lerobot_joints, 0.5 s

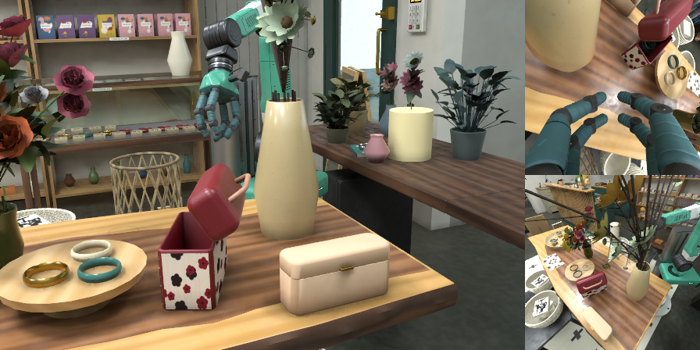R joints 86 -4 110 14 46 7, 137 -424 222, 21 -47 -86, -22 -88 42, 15, tips 18 -16 146, 18 15 147, -18 15 146, -18 -15 146. Torso joints 562. Camera 830 -1393 443, -49 83 -26, 86 50 -3
{"j1.pos": 85.6, "j2.pos": -4.3, "j3.pos": 109.6, "j4.pos": 14.1, "j5.pos": 46.3, "j6.pos": 7.3, "grip.pos": 12, "thumb_x.pos": 18.4, "thumb_y.pos": -15.6, "thumb_z.pos": 146.5, "index_x.pos": 18.4, "index_y.pos": 15.2, "index_z.pos": 146.8, "middle_x.pos": -18.4, "middle_y.pos": 15.2, "middle_z.pos": 146.5, "ring_x.pos": -18.4, "ring_y.pos": -15.2, "ring_z.pos": 146.5, "t1.pos": 561.6}

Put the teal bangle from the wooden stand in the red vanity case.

{"j1.pos": 85.3, "j2.pos": 6.1, "j3.pos": 103.7, "j4.pos": 12.1, "j5.pos": 38.0, "j6.pos": 44.5, "grip.pos": 12, "thumb_x.pos": 18.4, "thumb_y.pos": -15.6, "thumb_z.pos": 146.4, "index_x.pos": 18.4, "index_y.pos": 15.3, "index_z.pos": 147.0, "middle_x.pos": -18.4, "middle_y.pos": 15.3, "middle_z.pos": 147.0, "ring_x.pos": -18.4, "ring_y.pos": -15.3, "ring_z.pos": 147.0, "t1.pos": 561.6}
